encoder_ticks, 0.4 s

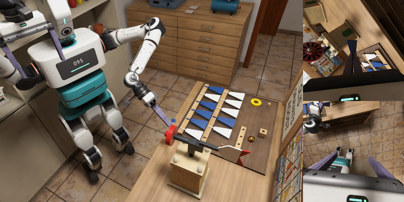R joints 166 23 -124 74 -27 115 -136, 331 -171 516, 0 0 -100, 0 -100 0, 128. L joints 113 27 -120 106 51 -69 -12, 621 150 176, 75 14 -64, -65 31 -69, 4. Torso joints 378. Base. Camera 1049 -259 888, -58 44 -69, 66 75 -8
3934,2310,640,2886,1738,3356,495,128,3335,2358,681,3257,2631,1265,1909,4,378,0,0,2048

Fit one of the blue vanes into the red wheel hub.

3933,2308,640,2881,1738,3359,494,128,3392,2185,687,3099,2797,1310,1460,0,376,0,0,2048
